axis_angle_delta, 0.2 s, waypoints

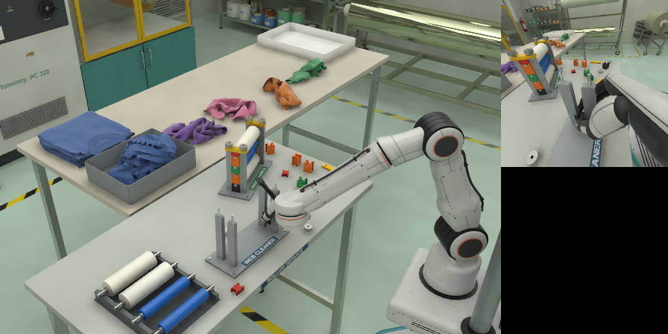R 605 149 67, 62 -9 -78, -16 -99 -1, 17, tips 21 47 176, 34 85 178, 9 86 177, -15 61 79, -31 59 72. Base. Camera -39 1300 1103, 44 -71 -54, -85 -53 0

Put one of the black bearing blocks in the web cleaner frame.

position: -0.1 0.1 -2.9; rotation: -0.94 -0.12 0.31 0.5; gripper: 0.3; thumb: 0.3 2.0 -0.7; index: -0.2 -1.1 -0.4; middle: -0.1 -0.9 -0.4; ring: 0.0 0.0 0.0; little: 0.1 -0.1 0.1
